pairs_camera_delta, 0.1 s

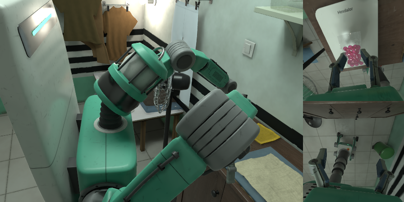R 226 213 826, -5 87 49, 15 49 -86, 116. L 351 113 1329, -4 87 49, 37 47 -80, 38. Base. Camera 1232, 5 -87 -49

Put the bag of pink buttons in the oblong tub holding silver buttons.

R: position x=-1 y=+0 z=+0 rotation rx=+0.1 ry=+0.0 rz=+0.0 | L: position x=-47 y=-6 z=-21 rotation rx=+0.0 ry=+0.0 rz=+0.1 grip=-1 | base forward=+0 left=+0 turn_left=+0.0
